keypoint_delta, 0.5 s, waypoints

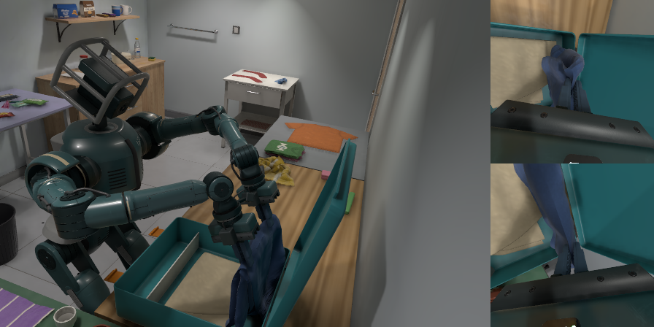R 57 605 678, 40 90 -15, 84 -43 -32, 8. L 120 608 852, 40 91 -15, 80 -42 -43, 7. Base. Camera 1646, 4 45 89, 100 -9 0

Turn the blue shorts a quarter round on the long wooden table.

R483508506504498499497502502 L483507507496503502503499498 B500500500
